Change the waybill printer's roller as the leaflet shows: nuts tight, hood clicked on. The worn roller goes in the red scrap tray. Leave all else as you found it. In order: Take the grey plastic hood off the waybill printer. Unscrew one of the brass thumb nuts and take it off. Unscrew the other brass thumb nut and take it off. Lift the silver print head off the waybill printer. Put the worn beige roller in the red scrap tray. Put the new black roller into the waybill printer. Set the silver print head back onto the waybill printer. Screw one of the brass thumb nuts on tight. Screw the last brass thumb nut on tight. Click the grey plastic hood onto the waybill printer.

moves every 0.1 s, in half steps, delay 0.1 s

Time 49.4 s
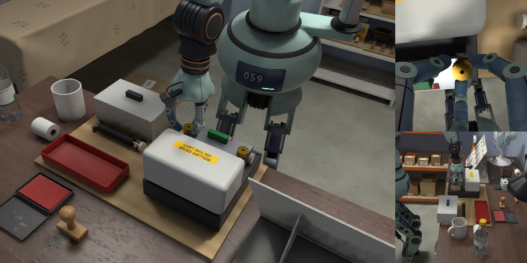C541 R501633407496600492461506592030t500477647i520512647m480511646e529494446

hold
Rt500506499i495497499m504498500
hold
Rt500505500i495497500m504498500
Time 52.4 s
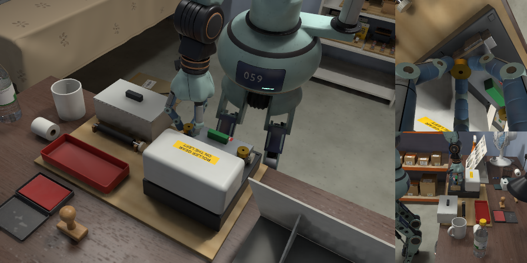C541 R501633407496600493600505509021t500481646i516508646m484510646e529494446

R500500500503410508500m514492492
R500498500503440506500
R500496498500474502500i485492492m513491493
R500496498
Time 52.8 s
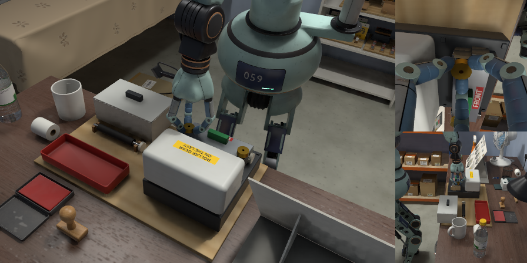C541 R501633407496600492580508559021t500481646i517508646m485510646e529494446

R500494500500500500500
hold
hold
hold
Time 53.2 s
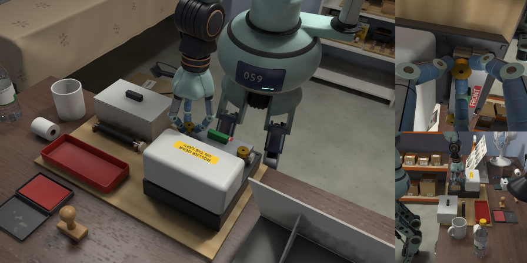C541 R501632407496600492578508562021t500482646i517509646m484510646e529494446

hold
R500488498t500512494m513491492
R500476498
R500464500
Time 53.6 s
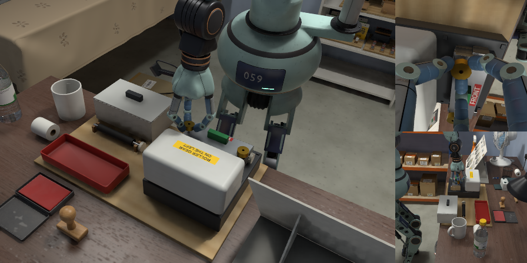C541 R501630407496600492578508562021t500482646i516509646m484509646e530493447

R500454498500504500500
R496454486500526500500
R493462471502552498500
R487476457502576498500
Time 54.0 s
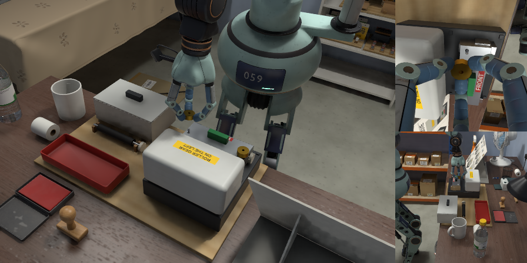C541 R501621405495600493586508551021t500482646i516509646m484509646e533489452

R484492448500592498500
R484500446500598500500m513490493
R484502446500598500500
R484500446500598500500
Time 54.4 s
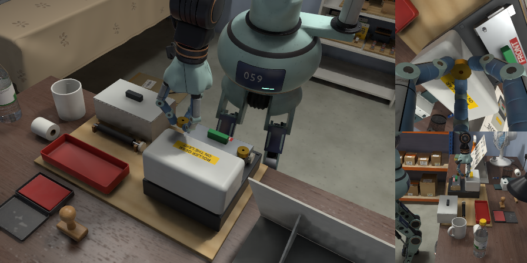C541 R497619394492600498599508485021t500482646i516509646m483509646e533492447

R484500446498600498500
R484500446498600500500
R484500449500594500500
R485504459500576500500
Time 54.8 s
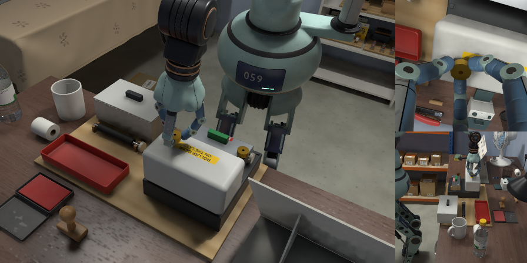C541 R494619382493600504563508422021t500482646i515509646m483508646e530499439

R489508471500554500500t500513494i488491493m514492492
R494514485500530502500
R499518494498512502500
R500510498498504500500
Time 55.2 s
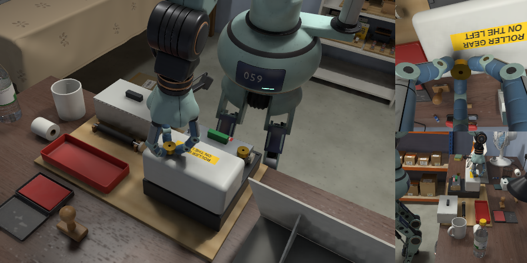C541 R492622377494600507532508406021t500482646i516509646m483509646e528506433

R500504500
hold
hold
Rt500510496i491493496m511493495
Rt500503499i497498499m504498499
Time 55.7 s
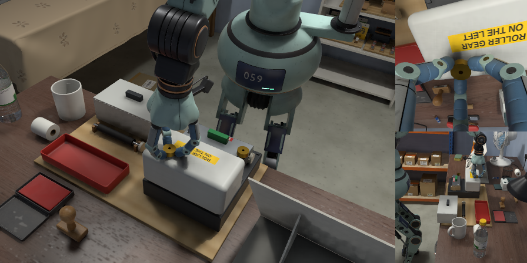C541 R492622377494600506531508405021t500482646i516509646m483509646e528506433

R500498500t500499500i501501500m499501500
Rt500497500i502502500m497501500
Rt500495499i504502499m496502499
hold
